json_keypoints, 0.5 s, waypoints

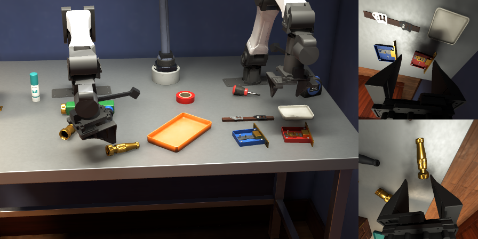R 477 -239 59, -12 11 -99, 93 36 -8, 56. L 397 294 112, 2 -3 -100, 3 100 -3, 75. Camera 1926 -326 873, -87 17 -47, 18 98 2
{"right": {"points": [491.8, -251.6, 177.7, 441.6, -252.3, 62.2, 512.4, -225.1, 56.4]}, "left": {"points": [394.3, 297.5, 232.2, 398.6, 341.0, 110.7, 395.7, 246.1, 113.8]}}

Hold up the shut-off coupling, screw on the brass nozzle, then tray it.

{"right": {"points": [497.0, -250.4, 169.9, 449.7, -248.1, 53.3, 522.3, -225.9, 49.1]}}
